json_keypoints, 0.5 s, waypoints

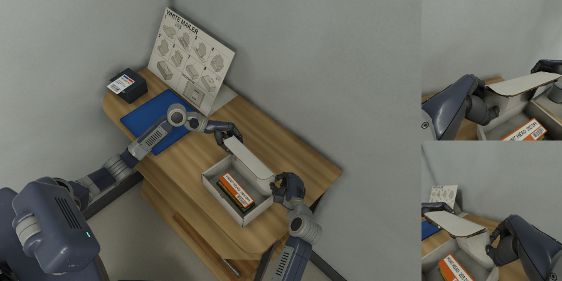R 646 -127 1003, 3 73 -69, 95 20 25, 0, tips 15 36 121, 17 51 120, 7 44 64, -10 41 57, -22 42 51. L 651 53 999, 0 -73 -69, -94 24 -25, 6, tips 16 -32 123, 16 -62 123, 7 -43 65, -10 -41 61, -21 -40 56. Base. Camera 94 -414 2019, 41 44 -80, 73 -68 0
{"right": {"points": [643.3, -214.5, 1084.9, 636.9, -129.1, 1000.2, 655.9, -125.1, 1005.2], "thumb": [15.0, 36.2, 121.2], "index": [17.4, 50.5, 120.0], "middle": [6.5, 44.2, 63.6], "ring": [-9.7, 41.4, 57.2], "little": [-21.6, 41.7, 51.4]}, "left": {"points": [651.3, 140.7, 1080.9, 638.8, 56.5, 995.3, 663.0, 50.4, 1001.7], "thumb": [15.8, -31.6, 123.0], "index": [16.4, -61.8, 123.5], "middle": [6.7, -43.1, 65.2], "ring": [-9.6, -41.0, 61.3], "little": [-21.1, -39.8, 55.6]}, "base": [0.0, 0.0, 0.000]}

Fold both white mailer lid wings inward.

{"right": {"points": [646.3, -197.3, 1076.8, 641.9, -111.7, 992.2, 661.0, -108.3, 997.1], "thumb": [18.0, 59.1, 112.2], "index": [20.1, 36.9, 113.6], "middle": [6.5, 43.8, 63.9], "ring": [-9.7, 41.5, 57.1], "little": [-21.2, 41.8, 51.2]}, "left": {"points": [652.4, 127.0, 1076.6, 644.7, 41.5, 992.1, 663.6, 37.3, 996.9], "thumb": [17.1, -48.6, 117.7], "index": [18.8, -45.0, 118.6], "middle": [6.8, -43.6, 66.5], "ring": [-9.6, -41.6, 60.9], "little": [-21.0, -40.7, 54.8]}, "base": [0.0, 0.2, 0.000]}
